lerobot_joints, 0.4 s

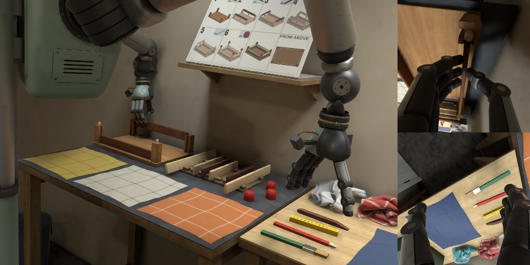R joints -53 132 28 104 -53 16 48, 508 -379 168, 0 0 -100, 0 100 0, 126, tips 0 -75 145, 23 74 147, 0 74 147, -23 74 147. L joints 91 60 -124 44 -68 37 -77, 497 626 97, 1 -23 -97, 90 42 -9, 2, tips 0 11 144, 23 -9 146, 0 -9 147, -23 -9 146. Torso joints 790. Base. Camera -138 -969 480, 48 85 -24, 88 -47 9
{"right_j1.pos": -52.7, "right_j2.pos": 132.5, "right_j3.pos": 27.8, "right_j4.pos": 104.1, "right_j5.pos": -52.8, "right_j6.pos": 16.1, "right_j7.pos": 48.4, "right_grip.pos": 100, "right_thumb_x.pos": 0.0, "right_thumb_y.pos": -75.3, "right_thumb_z.pos": 145.1, "right_index_x.pos": 23.0, "right_index_y.pos": 73.6, "right_index_z.pos": 146.7, "right_middle_x.pos": 0.0, "right_middle_y.pos": 73.6, "right_middle_z.pos": 146.7, "right_ring_x.pos": -23.0, "right_ring_y.pos": 73.6, "right_ring_z.pos": 146.7, "left_j1.pos": 90.9, "left_j2.pos": 60.4, "left_j3.pos": -124.1, "left_j4.pos": 44.1, "left_j5.pos": -68.1, "left_j6.pos": 36.6, "left_j7.pos": -77.0, "left_grip.pos": 2, "left_thumb_x.pos": 0.0, "left_thumb_y.pos": 11.2, "left_thumb_z.pos": 144.4, "left_index_x.pos": 23.0, "left_index_y.pos": -8.5, "left_index_z.pos": 146.2, "left_middle_x.pos": 0.0, "left_middle_y.pos": -8.8, "left_middle_z.pos": 146.6, "left_ring_x.pos": -23.0, "left_ring_y.pos": -9.1, "left_ring_z.pos": 146.0, "t1.pos": 789.5, "forward.pos": 0.0, "left.pos": 0.0, "turn_left.pos": 0.0}

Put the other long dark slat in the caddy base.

{"right_j1.pos": -52.7, "right_j2.pos": 132.5, "right_j3.pos": 27.8, "right_j4.pos": 104.1, "right_j5.pos": -52.8, "right_j6.pos": 16.1, "right_j7.pos": 48.4, "right_grip.pos": 100, "right_thumb_x.pos": 0.0, "right_thumb_y.pos": -75.3, "right_thumb_z.pos": 145.1, "right_index_x.pos": 23.0, "right_index_y.pos": 73.6, "right_index_z.pos": 146.8, "right_middle_x.pos": 0.0, "right_middle_y.pos": 73.6, "right_middle_z.pos": 146.8, "right_ring_x.pos": -23.0, "right_ring_y.pos": 73.6, "right_ring_z.pos": 146.8, "left_j1.pos": 89.1, "left_j2.pos": 59.9, "left_j3.pos": -123.8, "left_j4.pos": 43.1, "left_j5.pos": -66.7, "left_j6.pos": 37.3, "left_j7.pos": -76.7, "left_grip.pos": 0, "left_thumb_x.pos": 0.0, "left_thumb_y.pos": -7.9, "left_thumb_z.pos": 135.2, "left_index_x.pos": 23.0, "left_index_y.pos": 0.5, "left_index_z.pos": 142.4, "left_middle_x.pos": 0.0, "left_middle_y.pos": 3.1, "left_middle_z.pos": 141.6, "left_ring_x.pos": -23.0, "left_ring_y.pos": 2.8, "left_ring_z.pos": 140.2, "t1.pos": 789.5, "forward.pos": 0.0, "left.pos": -0.1, "turn_left.pos": 0.0}
